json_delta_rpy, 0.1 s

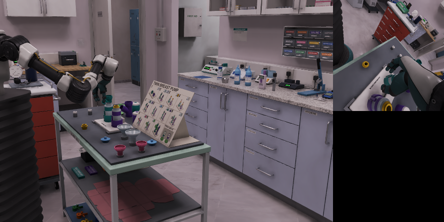R 420 -364 186, -2 -5 -100, 41 91 -6, 44, tips 15 18 125, 24 76 125, 6 76 125, -10 40 66, -22 39 60. Base. Camera -1215 -1334 613, 91 32 -26, 33 -94 0

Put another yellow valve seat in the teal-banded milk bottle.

{"arm": {"position": {"x": -6.1, "y": 13.6, "z": -15.7}, "rotation": {"roll": 0.5, "pitch": -0.1, "yaw": 0.2}, "grip": 0.46}}
